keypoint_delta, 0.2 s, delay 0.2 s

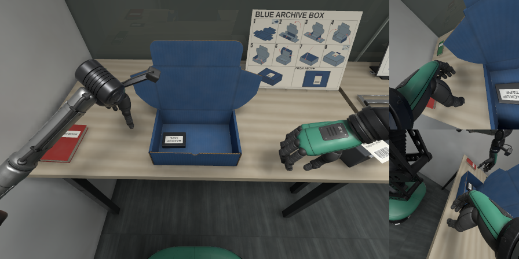R 250 395 201, 0 100 0, -99 0 11, 27, tips 15 26 125, 21 68 125, 4 68 125, -12 68 122, -27 70 109. L -202 402 373, 0 100 0, 44 0 -90, 70, tips 15 -4 124, 21 -89 125, 4 -89 125, -13 -90 121, -28 -92 108. Base. Head 0 45. Camera 1293, 0 79 62, 100 0 0

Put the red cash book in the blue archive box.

R500500501t500500500i500500500m500501500r500500500l500500500 L449508515519501507482501494t500500500i500500500m500500500r500500500l500500500 B500500500 E501500
